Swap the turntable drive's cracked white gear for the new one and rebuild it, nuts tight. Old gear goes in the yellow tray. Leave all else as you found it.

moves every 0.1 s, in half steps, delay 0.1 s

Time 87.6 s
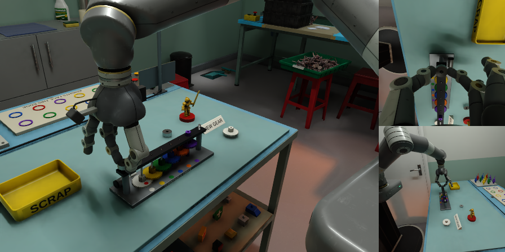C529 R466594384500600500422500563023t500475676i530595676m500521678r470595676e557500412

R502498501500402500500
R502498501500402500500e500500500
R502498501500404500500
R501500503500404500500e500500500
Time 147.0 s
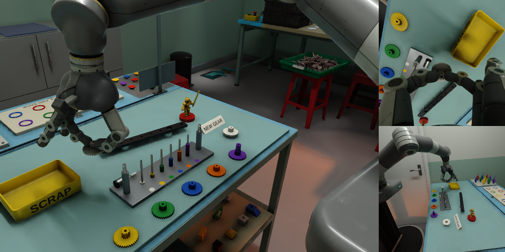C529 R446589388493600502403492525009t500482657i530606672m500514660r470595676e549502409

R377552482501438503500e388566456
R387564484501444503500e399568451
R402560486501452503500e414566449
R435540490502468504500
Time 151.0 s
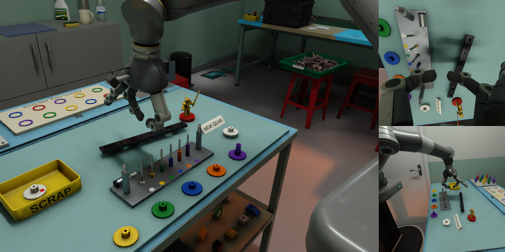C529 R476590421494600507436491576020t500477658i530625657m500521660r470625657e574499416

R606498564500558500500e586486495
R606500564501558498500e579486490
R606504564499558497500e576490488
R606508564498558499500e572494486
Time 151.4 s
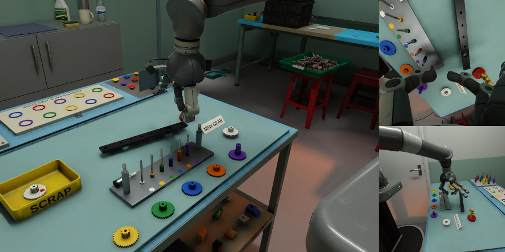C529 R500590435497600509475491596020t500477658i530625657m500521660r470625656e594496415

R608528565498558499500e568504488
R606550564501556498500e561518496
R597560560501552498500e552526499
R583556549501544498500e541526502
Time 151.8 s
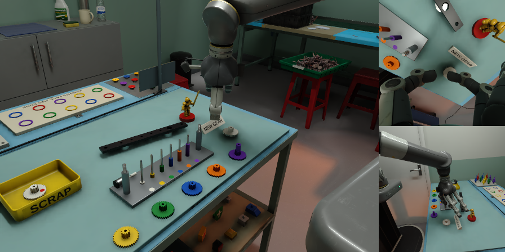C529 R523598449501600508519492598020t500477658i530625657m500521660r470625656e610497412

R554538531501530498500
R527520517501514498500
R508508505501504498500
hold
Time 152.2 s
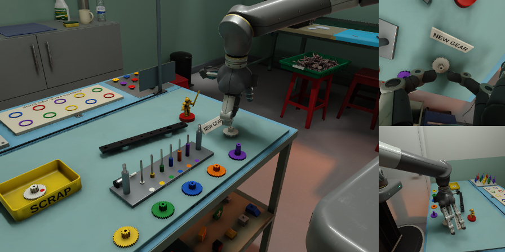C529 R534605456503600508537491592020t500477658i530625657m500521660r470625656e616501413

hold
hold
hold
hold
R502510501500502500500
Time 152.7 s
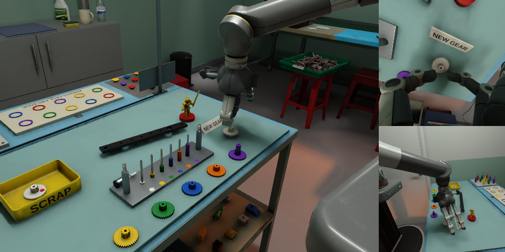C529 R534605456504600508537491592020t500477658i530625657m500521660r470625656e616501413

R503524502
R502538504499502502500
R502544501
R500534500500502500500
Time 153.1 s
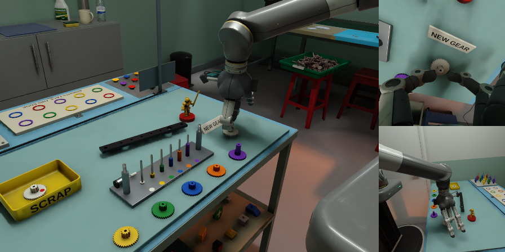C529 R534610456503600508539492592020t500477658i530625657m500521660r470625656e616504414

R500518500t500504500m500496500
R500506500502498501500t500505500
R500502500502496501500t500505500m500495500
Rt500504500m500496500e504506500
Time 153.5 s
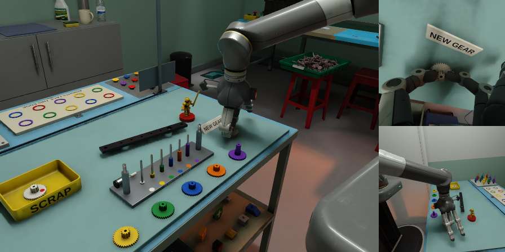C529 R534615456503600508539491592015t500479658i530625657m500518660r470625656e615506415

Rt500500499i500499501m500498499r500499501
Rt500504497i500495504m500492496r500495505
Rt500509494i500493506m500484490r500493506
R500498500t500512493i500493506m500481488r500493506
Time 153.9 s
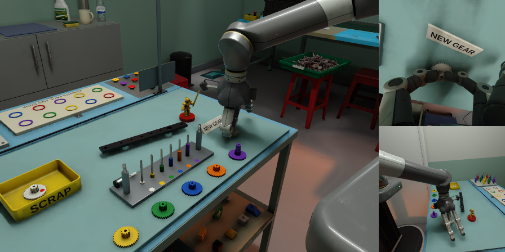C529 R534615456503600508538491592010t500482657i530624658m500515659r470624657e616507415

R500494500i500492506m500483490r500492506
R500486500t500512494i500492506m500483491r500492506
R500464500t500511495i500492506m500484492r500492506
R501442498t500510495i500492505m500485492r500492505
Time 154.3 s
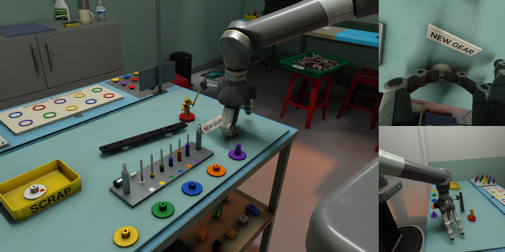C529 R534614456503600508538491592007t500483656i530614665m500513658r470614665e616506415

R501420498t500509496i500492505m500486493r500492505e504460479
R496410495498496499500t500508496i500492505m500488494r500492505e503458476
R481422481498488499500t500507497i500492505m500489495r500492504e494460480
R462442462500480500500t500506497i500493504m500490495e485468486
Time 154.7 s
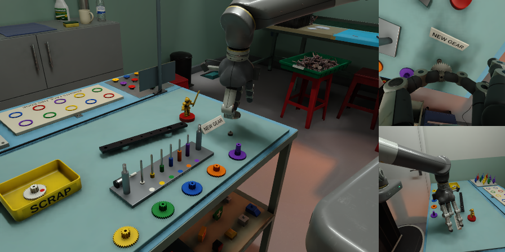C529 R534598456503600508537491593007t500483657i530605671m500513659r470605672e617497410

R439468439500468500500t500505498i500496502m500491496r500496502e473480497
R424490422498456499500m500492496r500495502e462490507
R416498412500450500500i500499500e453496511
R412500410500450500500t500504498i500498500m500493497e448498512
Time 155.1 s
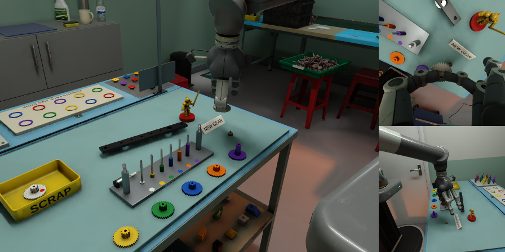C529 R522590443501600509514491599008t500483657i530598675m500514659r470598675e612492409

R412500410500452500500i500498501e441502515
R414500411500452500500i500497501e437504515
R415500409499450502500e432504512
R413498408497450501500m500494497e426504508
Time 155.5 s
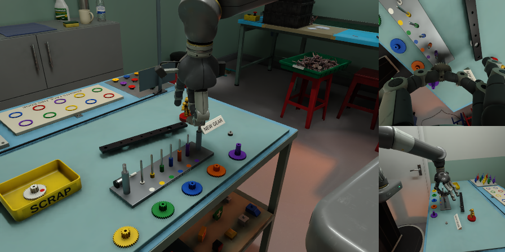C529 R503590424498600509476491597008t500483657i530596676m500514659r470595676e598492412

R412500410497450501500e420508507
R413502413499452502500e419512506
R423512419499456502500e422516504
R435522431499462502500e430520503
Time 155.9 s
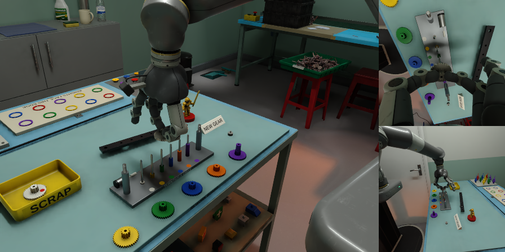C529 R483590404495600507442492581008t500483657i530594676m500514659r470595676e581493413

R458522455499476502500e453520504
R479518477500488500500
hold
R498502499501498503500
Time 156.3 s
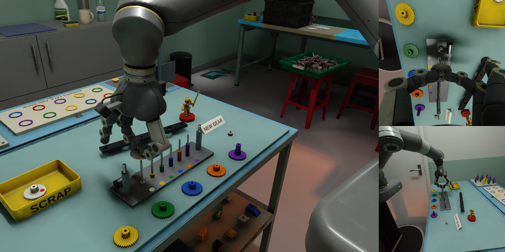C529 R473594393494600506426492567008t500483657i530594676m500514659r470595676e569497413

hold
hold
R500506500
R500512500
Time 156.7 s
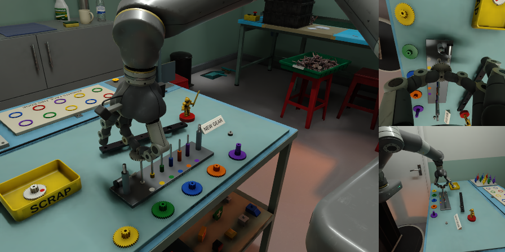C529 R473595393493600506426491567008t500483657i530594676m500514659r470595676e569497414

R500512500
R500512500
R500512500
R502512501
